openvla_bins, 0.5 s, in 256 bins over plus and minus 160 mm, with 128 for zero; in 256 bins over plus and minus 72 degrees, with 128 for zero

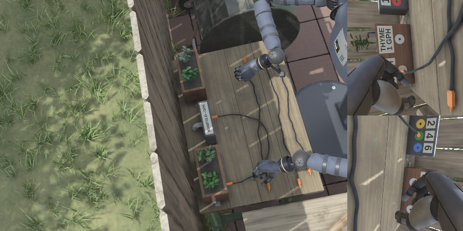R 315 -205 2027, -40 -16 90, -65 75 -15, 11, tips 15 28 125, 15 66 125, 7 43 74, -10 41 66, -21 39 59. L 366 280 1816, -32 82 47, 82 49 -30, 11, tips 15 -28 125, 15 -65 125, 7 -43 74, -10 -40 66, -21 -39 60. Base. Camera 1894, -15 -38 -91

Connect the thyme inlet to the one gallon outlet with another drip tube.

149 83 154 126 140 162 30 128 128 128 128 128 128 128 128 128 128 128 128 128 128 128 151 131 133 130 115 99 29 128 128 128 128 128 128 128 128 128 128 128 128 128 128 128 128 128 128
